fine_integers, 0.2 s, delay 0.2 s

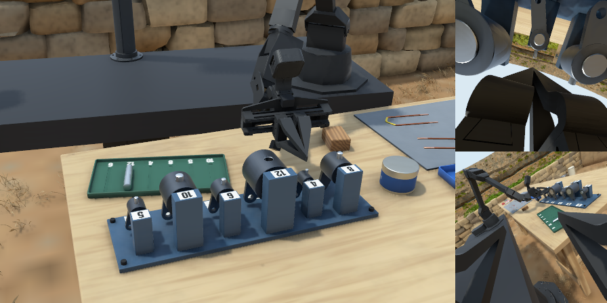R 262 -272 197, 36 93 -8, 91 -36 -20, 66. L 554 234 94, 98 1 -18, -1 100 0, 0. Camera 1215 -41 480, -86 20 -48, 22 97 1
26192,-27212,19702,-16008,-8822,-12868,6600,55407,23372,9429,-97,17564,130,0

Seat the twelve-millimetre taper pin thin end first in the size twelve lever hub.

26185,-27217,19687,-16009,-8820,-12869,6600,50415,18447,12135,388,17896,683,2100
